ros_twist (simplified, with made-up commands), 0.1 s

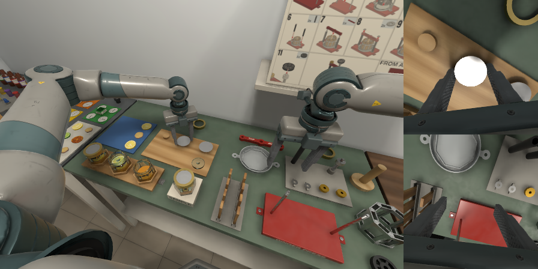R 502 -122 158, 0 0 -100, 15 -99 0, 93. L 588 284 33, 1 0 -100, 63 -78 0, 62. Base. Head 20 45. Camera 132 28 586, 66 24 -71, 34 -94 0

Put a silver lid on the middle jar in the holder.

right_twist: {linear: {x: 0.000, y: 0.000, z: 0.000}, angular: {x: 0.00, y: 0.00, z: 0.00}}
right_gripper: {position: 0.093}
left_twist: {linear: {x: -0.046, y: 0.046, z: 0.083}, angular: {x: -0.01, y: 0.01, z: 0.26}}
left_gripper: {position: 0.059}
cmd_vel: {linear: {x: 0.000, y: 0.000}, angular: {z: 0.00}}
head: {pan: 0.00, tilt: 0.00}
